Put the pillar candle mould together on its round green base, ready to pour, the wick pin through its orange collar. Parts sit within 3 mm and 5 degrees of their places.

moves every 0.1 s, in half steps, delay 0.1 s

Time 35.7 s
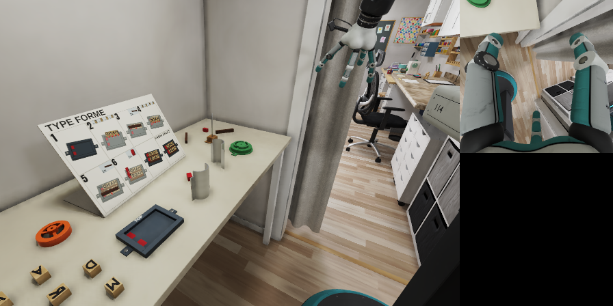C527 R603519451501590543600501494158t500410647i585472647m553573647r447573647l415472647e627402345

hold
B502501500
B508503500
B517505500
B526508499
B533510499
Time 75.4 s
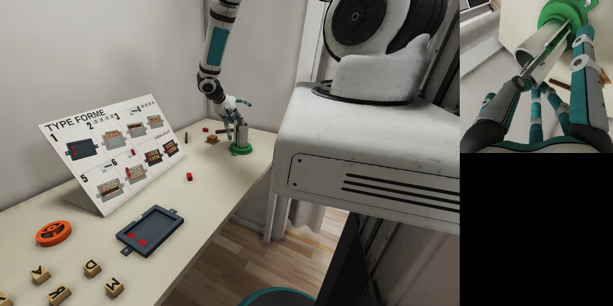C527 R508578485546574549425502567001t500493646i595469643m506507648r494507648l411471645e511448404

hold
hold
hold
R506500494
R509504489
R511508488502502501500
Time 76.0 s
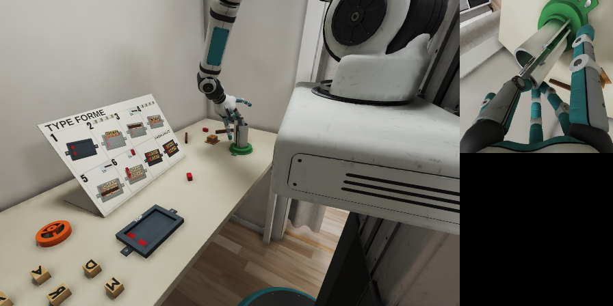C527 R509578485546574549425502567001t500493646i595469643m506507648r494507648l411471645e512448404

R509510489
R506510494
R502510497
R501510498
R501508498
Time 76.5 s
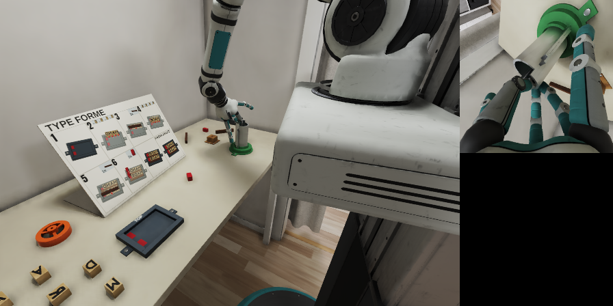C527 R510581483546574550426501567001t500493646i595469643m506507648r494507648l411471645e511450405

R501508498
R501508498
R502504497
R502500497
hold
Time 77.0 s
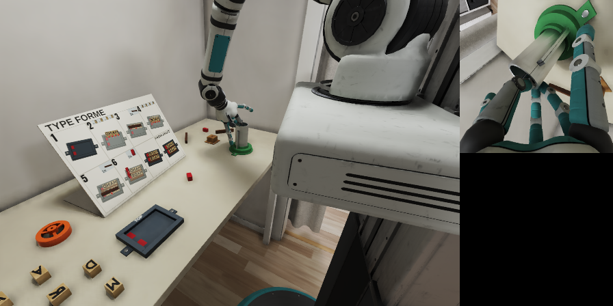C527 R510584483546574550426501567001t500493646i596469643m506507648r494507648l411471645e511452406

hold
Rt500507496i502500499m495493495r504496497
R501500498t500501500i501500500m500499500r501500500
Rt500499500m500501500r500501500
Rm501501500r500501500
Rt500499499r500501499
Rt500499499m501501499r500501499l498500499
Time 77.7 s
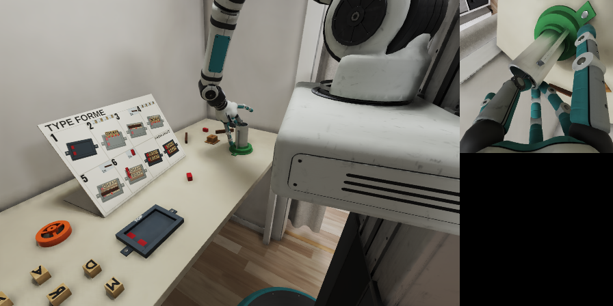C527 R510584483546574550426501567005t500491647i596469643m506508649r492509648l411471645e511452406

Rt500495499i504499498m502504499r498503499l494498497
Rt500494500i510497493l486496492
Rt500496500i512496491m501503499r499502499l484495491
Ri508498494m501501499l487496492
Ri504499496l489497492
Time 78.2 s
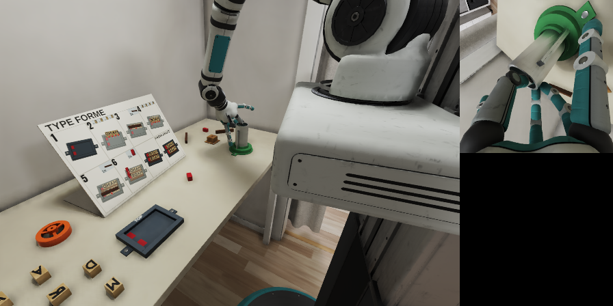C527 R510584483546574550426501567013t500486646i603466637m508512647r491511647l400467639e511452406

R500496500i504499496r501500500l494498495
Rl496499497
Ri508497492l496499496
hold
hold
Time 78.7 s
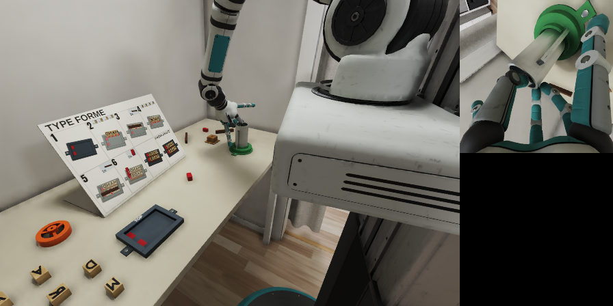C527 R510584483546574550426501567013t500485646i606466635m509512646r492511647l389464631e511452406

R499474497i506498494
R499452497t500498500i504499496m501502500r499502500
R498440492502502501500t500494500m503504500r496505500
R495440482501502503500t500491500m505507500r494508500
R481446456497502505500t500489500m506509500r493509500
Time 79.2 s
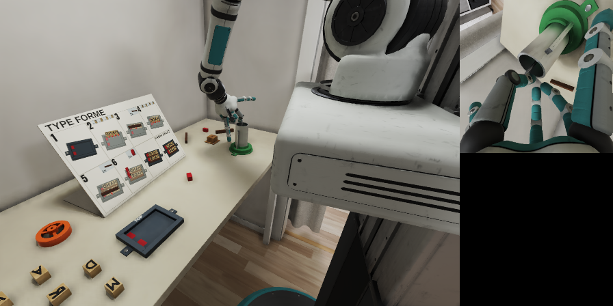C527 R510576483546574550426500568016t500484646i609465632m510513646r491512646l387464629e512446403

R470456427494504506500t500489500m507510500r493510500
R461464411494502506500t500489500m507510500r493510500
R458470407494500506500t500489500m508510500r493510500
R457472406494500506500t500489500m507510500r493510500
R457474406492500504500t500488500m507510500r493510500
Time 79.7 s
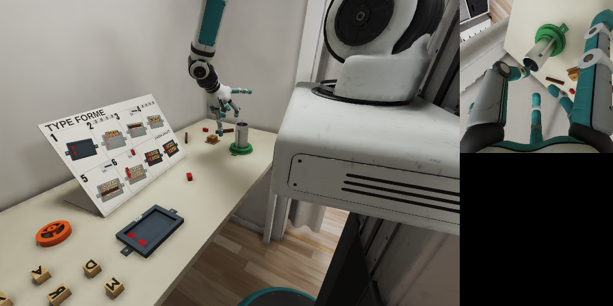C527 R501565464542578546427499568048t500467646i609465633m519526646r481526646l387464629e511432390

R456476408492498504500t500488500m507510500r493510500
R455476410493496507500t500488500m507510500r493510500
R452476410494496508500t500489500m508510500r493510500
R449478411494498508500t500492500r494508500
R447480410493498507500
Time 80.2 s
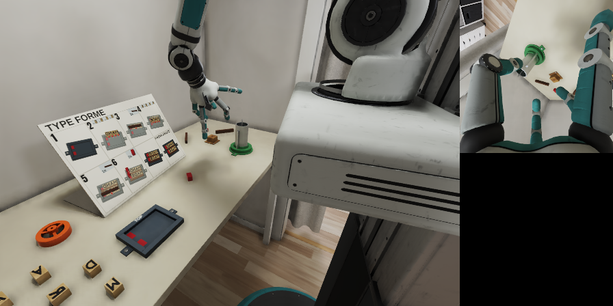C527 R488558439537582543425499566084t500449646i609465633m529540646r471540646l387464629e510423375

R448482412493496507500
R447482414494496508500
R444484415493496510500
R441486415492496512500
R440486417492496512500
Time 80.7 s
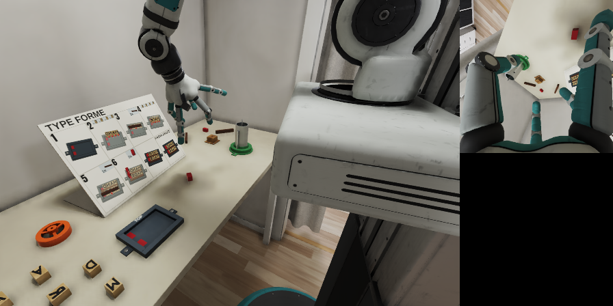C527 R473553415529587540423496564094t500445646i609465633m533544646r467545646l387464629e509418362

R440488417491498511500
R437490417491498511500
R435494421491498511500
R433496424491500511500
R430500425489500512500
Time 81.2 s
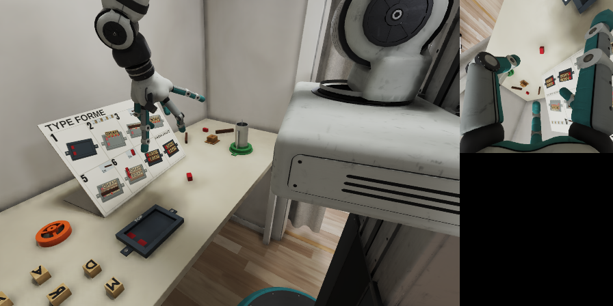C527 R455551393519592535422493562094t500445646i609465633m533544646r467545646l387464629e507416352

R429502426489502512500
R427508430488502511500
R426512431489504509500
R425518436489504509500
R423522439486504510500
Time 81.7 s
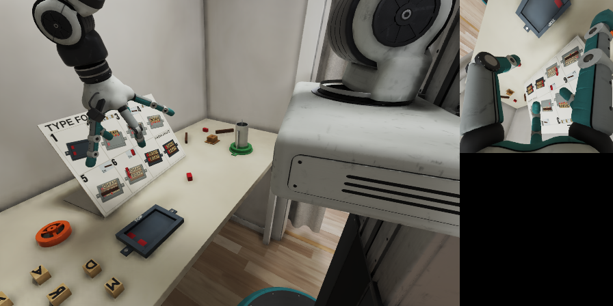C527 R435552372511596526424491564094t500445646i609465633m533544646r467545646l387464629e500420346

R422530443486506510500
R423538449487508508500
R425546454488508507500
R425552462488510507500
R427562468488510507500
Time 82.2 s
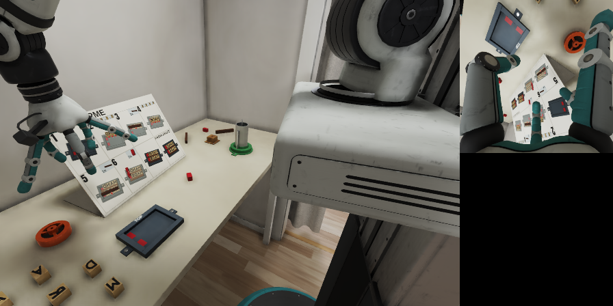C527 R413562356506599515429494570094t500445646i609465633m533544646r467545646l387464629e486433343

R433570474488510507500
R438578481488510507500
R443580488488510507500
R451578494491510506500
R462570499494510506500
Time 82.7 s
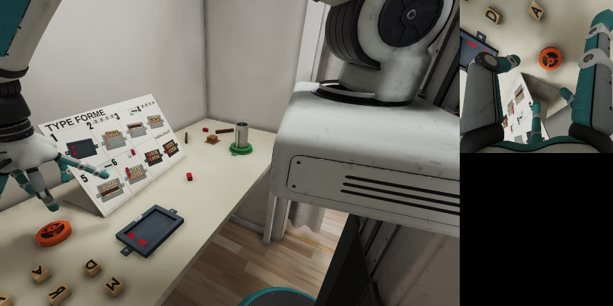C527 R394581349503600504436498577094t500445646i609465633m533544646r467545646l387464629e472455343

R473556501495506504500
R482540502495504504500
R491524503
hold
R502500501
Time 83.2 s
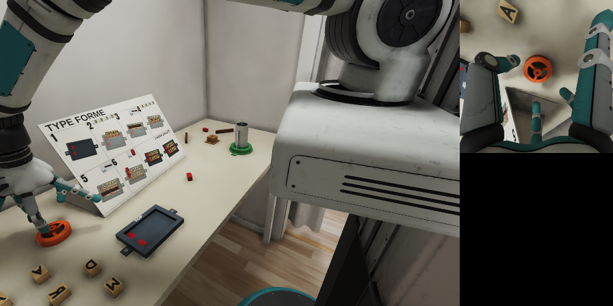C527 R387595349501600500440501580094t500445646i609465633m533544646r467545646l387464629e467470344

hold
hold
R503498502
hold
R504498505
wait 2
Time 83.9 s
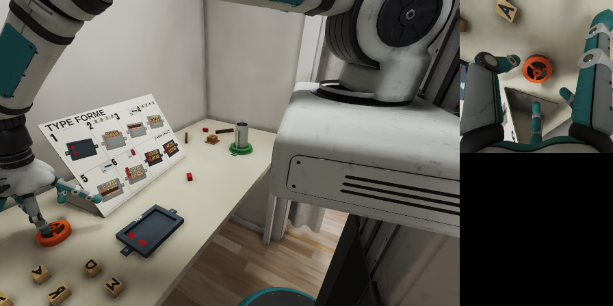C527 R387596349500600500440500580094t500445646i609465633m533544646r467545646l387464629e467470344

hold
R502518501
R502538501
R502546501
R502542501
R503534502
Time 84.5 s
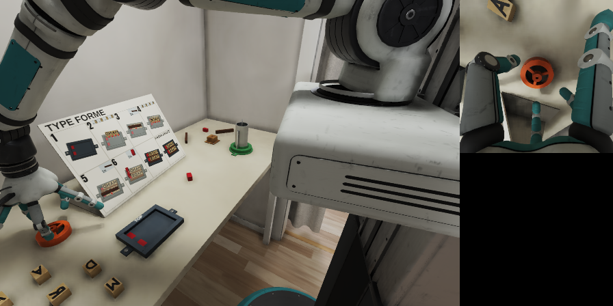C527 R386603349501600500440500580094t500445646i609465633m533544646r467545646l387464629e466476344

R503526502
R502518501
R502514501
R502506501
hold
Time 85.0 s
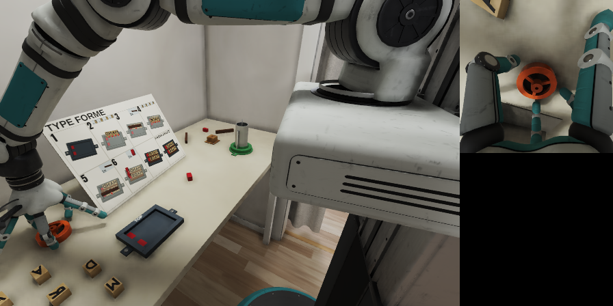C527 R386610349500600500440500580094t500445646i609465633m533544646r467545646l387464629e465483344

hold
Rt500502500m499499500r501499500
Rt500505500m497496500r503496500
Rt500509500m495493500r505493500
Rt500511500m493491500r507491500
Rt500511500m493491500r507490500
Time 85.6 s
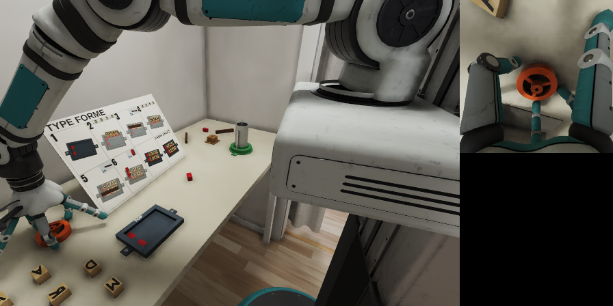C527 R386611349500600500440500580087t500449646i609465633m530541646r469542646l387464629e465483344

Rm496495500r504494500
Ri503499497l501500501
Rt500507498i500500499m497495499r503496499l505501504
Rt500510497i497501502m494492498r505493498l506502505
Ri495501504l506502505
